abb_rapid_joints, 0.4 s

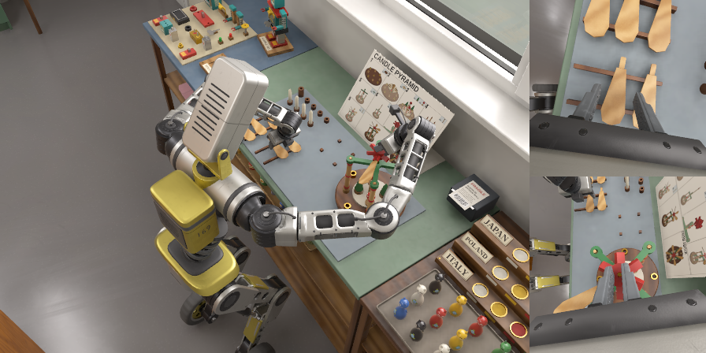R joints 92 46 -73 70 116 -91 -59, 535 -209 285, 2 58 -82, 100 -4 0, 13. L joints 81 29 -99 96 67 -100 149, 451 181 56, 8 43 -90, 98 -19 0, 52. Torso joints 361. Base. Camera -423 -808 1508, 39 49 -78, 75 -66 -4
T_ROB_R: MoveAbsJ [92.2,45.6,-73.1,69.9,116.2,-90.6,-58.8], vmax, fine, tool0;
T_ROB_R: g_MoveTo 13.4;
T_ROB_L: MoveAbsJ [81.0,28.5,-99.3,96.3,67.1,-99.6,148.8], vmax, fine, tool0;
T_ROB_L: g_MoveTo 51.8;
Set_torso [361.1];
Set_base [0.0,0.0,0.0];

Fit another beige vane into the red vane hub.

T_ROB_R: MoveAbsJ [92.1,45.5,-73.2,69.8,116.0,-90.5,-58.9], vmax, fine, tool0;
T_ROB_R: g_MoveTo 13.5;
T_ROB_L: MoveAbsJ [80.7,28.2,-99.6,96.0,66.7,-99.6,149.2], vmax, fine, tool0;
